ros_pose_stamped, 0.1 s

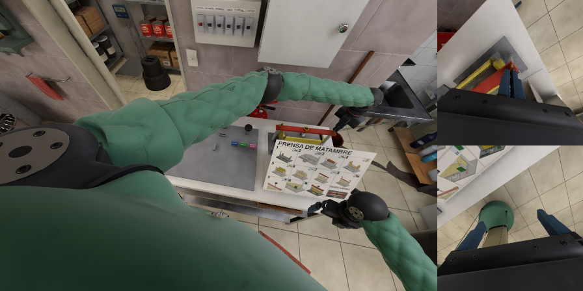R 411 -305 162, 0 0 -100, 0 -100 0, 110. L 888 -275 188, 0 1 -100, -51 -86 -1, 4. Base. Head 29 57. Camera 127 24 856, 47 26 -84, 48 -88 -1
right_pose: {position: {x: 0.4114, y: -0.3055, z: 0.1616}, orientation: {x: -1.000, y: 0.000, z: 0.001, w: 0.000}}
right_gripper: {position: 0.1100}
left_pose: {position: {x: 0.8878, y: -0.2755, z: 0.1883}, orientation: {x: -0.965, y: 0.262, z: -0.001, w: 0.007}}
left_gripper: {position: 0.0040}
base: {forward: 0.0000, left: 0.0000, turn_left: 0.000}
head: {pan: 0.499, tilt: 1.001}

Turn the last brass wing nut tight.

right_pose: {position: {x: 0.4114, y: -0.3051, z: 0.1616}, orientation: {x: -1.000, y: 0.000, z: 0.001, w: -0.001}}
left_pose: {position: {x: 0.8862, y: -0.2732, z: 0.1891}, orientation: {x: -0.871, y: 0.491, z: 0.002, w: 0.010}}
left_gripper: {position: 0.0003}
